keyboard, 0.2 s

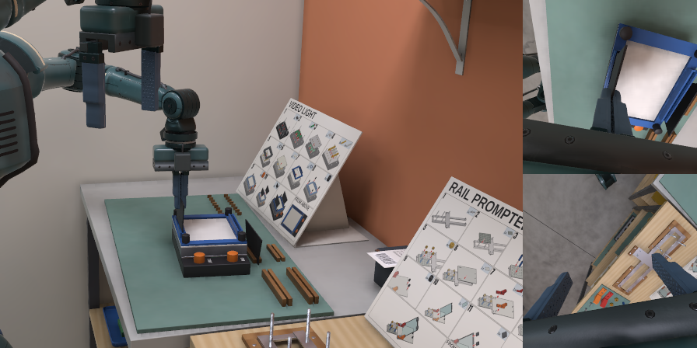R -156 175 869, 0 100 0, 37 0 93, 110. L -150 495 1479, 1 100 -5, 97 0 22, 1. Base. Camera 620, 1 28 96, 100 -4 0

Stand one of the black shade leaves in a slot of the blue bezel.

L> f4 s2 i2 x1
